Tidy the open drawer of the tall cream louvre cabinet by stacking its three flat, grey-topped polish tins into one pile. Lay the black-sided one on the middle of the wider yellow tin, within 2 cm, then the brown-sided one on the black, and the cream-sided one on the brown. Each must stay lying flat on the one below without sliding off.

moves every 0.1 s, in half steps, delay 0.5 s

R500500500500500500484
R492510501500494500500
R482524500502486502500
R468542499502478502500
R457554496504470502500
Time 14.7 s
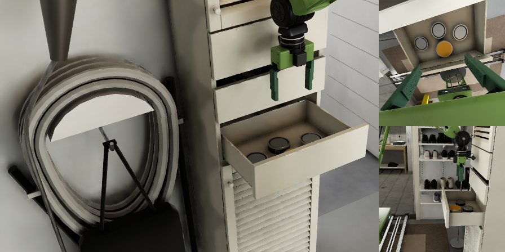C530 R557655545500600500591500542104e606538455

R447566497504466502500
R447568497504464504500
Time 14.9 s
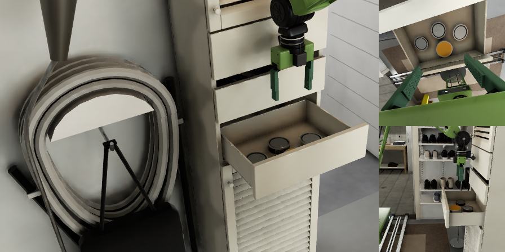C530 R557655545500600500591500542096e606538455

R447568497502462504500
R446570497502462504500
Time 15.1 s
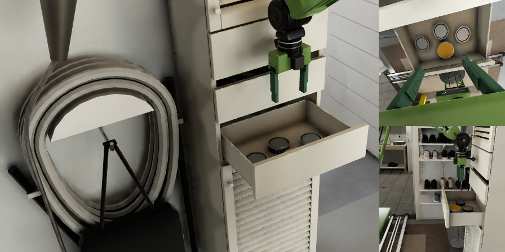C530 R555659545499600501588500548088e605538456

R447566497504464504500
R451562496505466506500
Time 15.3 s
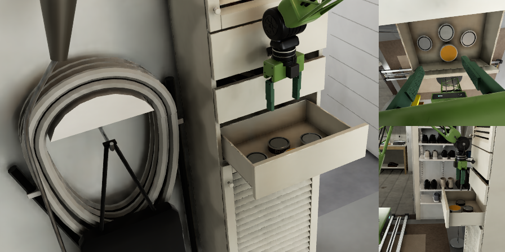C530 R550665545499600502582500558088e602540459

R459552496502472504500
R468540499500480504500
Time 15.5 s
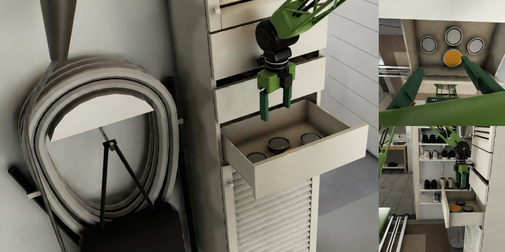C530 R543674545497600503571500571088e595543464

R482522498500488502500
R494508499
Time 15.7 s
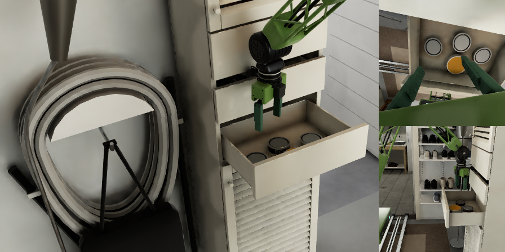C530 R537681544495600504560500580088e591545468

hold
hold
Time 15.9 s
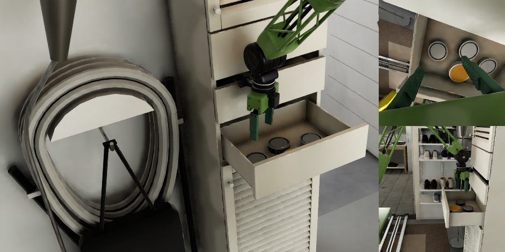C530 R532687544494600504551500586088e587547471

R500504502
R498524500
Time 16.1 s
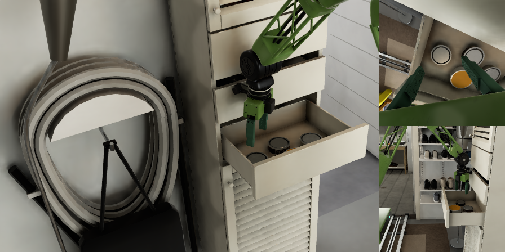C530 R530690544493600504547500588088e585549473

R496552498
R496576498
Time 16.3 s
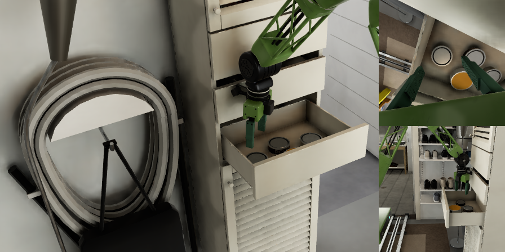C530 R530690544493600504546500589088e585549473

R498588498
R500576500
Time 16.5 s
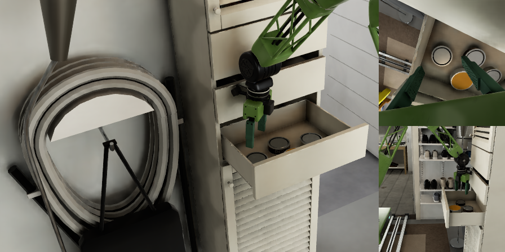C530 R530690544492600504546500589088e585549473

R500554500
R500526500
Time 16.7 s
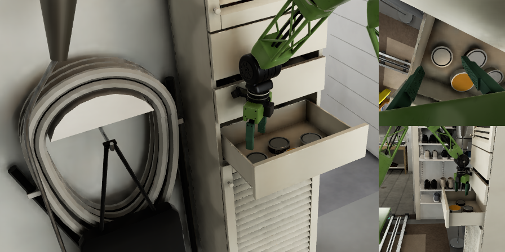C530 R529695544492600504547500589088e582551475

hold
hold
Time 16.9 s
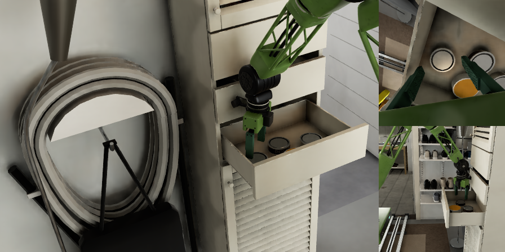C530 R529702543492600504547500589088e581552478

R500500500
R500500500500500500460
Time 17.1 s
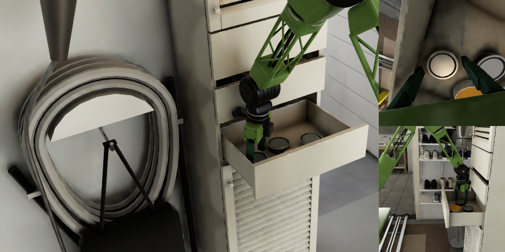C530 R529711543493600504547500588088e576557484

R500500500500500500460
R500500500500500500460
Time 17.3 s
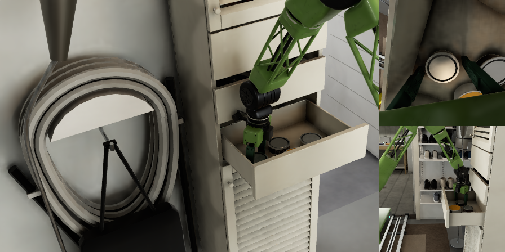C530 R529712543493600504547500588088e576557484

R500500500500500500460
R500500500500500500490
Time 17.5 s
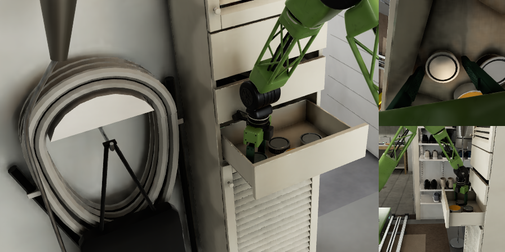C530 R529712543492600504547500588088e576557484

R500500500500500500490
R502498500500500500490
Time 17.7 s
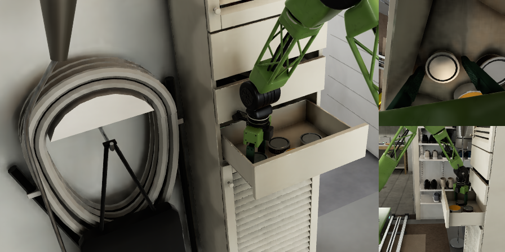C530 R529712543492600504547500588084e576557484

R508482499500502500500
R518464498500506500500
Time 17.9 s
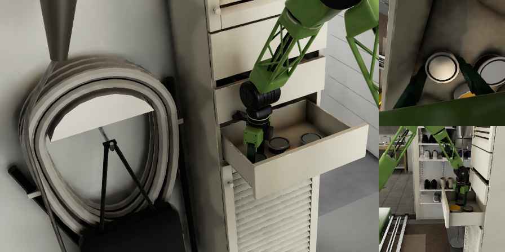C530 R529712543492600504547500588071e576557484

R542454498500514500500
R566456498500524500500
R582466497500530500500
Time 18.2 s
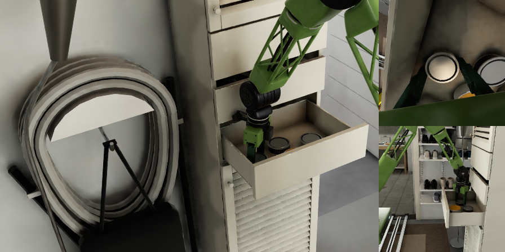C530 R529712543492600504547500588070e576557484

R588476496500532500500
R584486497500530500500
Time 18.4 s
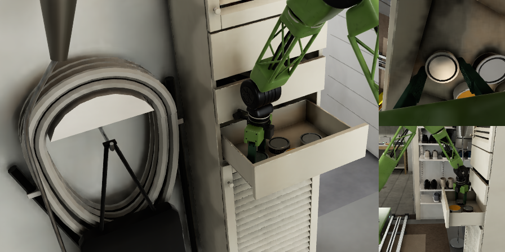C530 R531709543492600504548500588070e578555482

R578492495500528498500
R558502497500522498500
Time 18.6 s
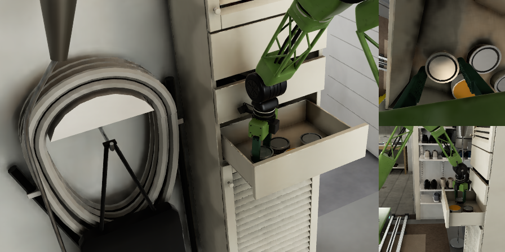C530 R536705543493600504553500585070e581554481

R538510499500514500500
R518508500500506500500
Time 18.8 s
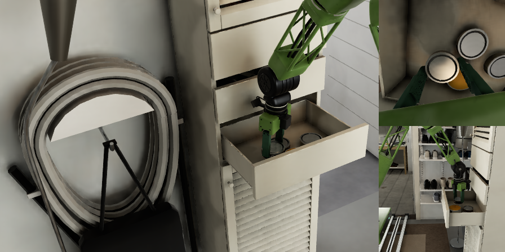C530 R547701543493600506565500576070e590549476

hold
hold
